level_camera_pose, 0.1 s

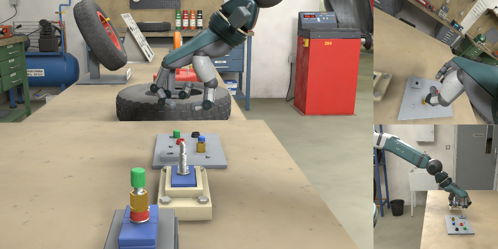R -8 166 674, -7 99 -13, -91 -1 41, 15, tips 17 25 106, 17 66 107, 7 44 74. Camera 240, 0 26 96, 100 1 0
R498541418493599487409499541015t500500500i500500500m500500500

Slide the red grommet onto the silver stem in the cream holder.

R498543422491599485411499546010t501504499i501496498m500500499
